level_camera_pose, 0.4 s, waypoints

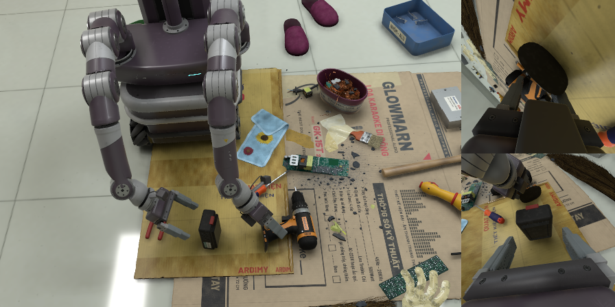R -233 1225 754, 76 64 -15, -20 0 -98, 94. L 24 1288 749, 59 78 -23, -40 52 75, 58. Camera 1335, -7 77 63, 100 9 0
R442806438576564485480500402094 L506822437559578477460552575058

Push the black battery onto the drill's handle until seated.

L505820438542588477456542580058
